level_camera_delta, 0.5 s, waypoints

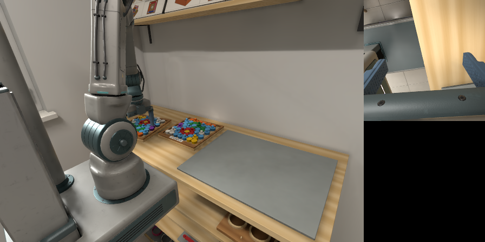R -216 366 776, 0 100 0, 75 0 66, 110. Base. Camera 524, -4 41 91, 100 9 0

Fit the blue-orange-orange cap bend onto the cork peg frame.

done
